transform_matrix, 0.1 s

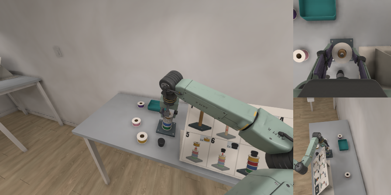R 707 -28 115, 37 -6 -93, -16 -99 0, 53. Base. Camera 245 16 483, 85 15 -50, 18 -98 0
matrix: 0.915 -0.164 0.369 0.707 -0.152 -0.986 -0.063 -0.028 0.375 0.002 -0.927 0.115; gripper: 0.053
base: 0.000 0.000 0.000

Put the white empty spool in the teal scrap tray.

matrix: 0.909 -0.197 0.367 0.707 -0.182 -0.980 -0.075 -0.028 0.375 0.002 -0.927 0.147; gripper: 0.048
